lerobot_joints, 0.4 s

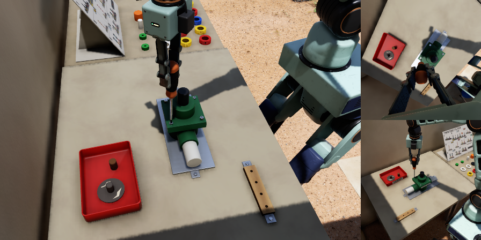R joints 14 21 18 93 -7 67 58, 522 -5 263, 0 0 -100, -79 -61 0, 28. Torso joints 346. Base. Camera 726 516 717, -27 -62 -74, -92 40 1
{"j1.pos": 14.5, "j2.pos": 21.0, "j3.pos": 18.0, "j4.pos": 92.6, "j5.pos": -7.0, "j6.pos": 67.4, "j7.pos": 57.6, "grip.pos": 21, "t1.pos": 346.4, "forward.pos": 0.0, "left.pos": 0.0, "turn_left.pos": 0.0}

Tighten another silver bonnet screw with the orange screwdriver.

{"j1.pos": 8.7, "j2.pos": 20.6, "j3.pos": 10.7, "j4.pos": 92.9, "j5.pos": -4.4, "j6.pos": 67.0, "j7.pos": 107.6, "grip.pos": 0, "t1.pos": 345.5, "forward.pos": 0.0, "left.pos": 0.0, "turn_left.pos": 0.0}
